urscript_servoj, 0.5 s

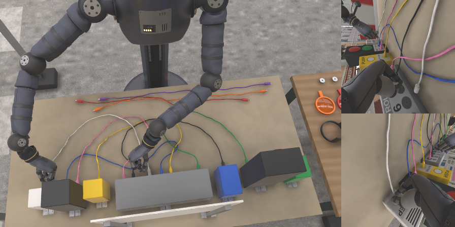R joints 43 57 -51 52 -68 47 34, 624 -523 52, 73 -24 -64, -2 93 -37, 0, tips 18 39 125, 16 55 126, 6 45 63, -10 42 57, -22 42 51. L joints 43 2 -62 70 25 -43 -49, 614 -117 54, 71 8 -69, 2 99 14, 0, tips 12 -39 123, 18 -49 125, 6 -44 68, -10 -42 61, -22 -40 55. Torso joints 771. Base. Camera 867 -45 1274, -38 6 -92, 11 99 2
servoj([0.7514, 0.9977, -0.8987, 0.9105, -1.1823, 0.8234, 0.5847]) # right
rq_move(255) # right
set_thumb([0.018, 0.039, 0.125]) # right
set_index([0.016, 0.055, 0.126]) # right
set_middle([0.006, 0.045, 0.063]) # right
set_ring([-0.010, 0.042, 0.057]) # right
set_little([-0.022, 0.042, 0.051]) # right
servoj([0.7562, 0.0310, -1.0879, 1.2274, 0.4332, -0.7530, -0.8513]) # left
rq_move(255) # left
set_thumb([0.012, -0.039, 0.123]) # left
set_index([0.018, -0.049, 0.125]) # left
set_middle([0.006, -0.044, 0.068]) # left
set_ring([-0.010, -0.042, 0.061]) # left
set_little([-0.022, -0.040, 0.055]) # left
set_torso([0.771])
set_base([0.000, 0.000, 0.0000])

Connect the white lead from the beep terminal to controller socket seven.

servoj([0.7414, 0.9998, -0.8917, 0.9187, -1.1752, 0.8066, 0.5761]) # right
set_thumb([0.016, 0.056, 0.119]) # right
set_index([0.019, 0.038, 0.119]) # right
set_little([-0.021, 0.042, 0.051]) # right
servoj([0.7582, 0.0314, -1.0878, 1.2227, 0.4389, -0.7500, -0.8553]) # left
set_thumb([0.015, -0.041, 0.123]) # left
set_index([0.018, -0.048, 0.124]) # left
set_little([-0.021, -0.040, 0.055]) # left
set_base([0.000, 0.000, 0.0013])
